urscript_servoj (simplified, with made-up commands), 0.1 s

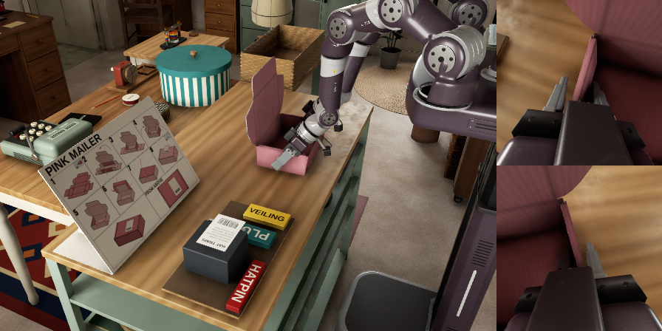R joints -19 47 81 37 52 -28 -35, 498 -124 891, 60 -18 -78, -7 -98 18, 27. L joints -22 62 43 75 47 -39 -17, 484 125 892, 58 26 -78, 19 -96 -18, 44. Torso joints 912. Base. Camera 57 1255 1689, 35 -75 -56, -91 -42 0
right: servoj([-0.3337, 0.8277, 1.4114, 0.6430, 0.9010, -0.4880, -0.6127])
right: rq_move(182)
left: servoj([-0.3879, 1.0820, 0.7482, 1.3065, 0.8169, -0.6781, -0.2993])
left: rq_move(135)
set_torso([0.912])
set_base([0.000, 0.000, 0.0000])

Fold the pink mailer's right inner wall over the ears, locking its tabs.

right: servoj([-0.3467, 0.8817, 1.4094, 0.6012, 0.8951, -0.5291, -0.5886])
right: rq_move(187)
left: servoj([-0.3952, 1.1043, 0.7544, 1.2879, 0.8176, -0.7079, -0.2842])
left: rq_move(136)
set_torso([0.910])
set_base([0.000, 0.000, 0.0003])
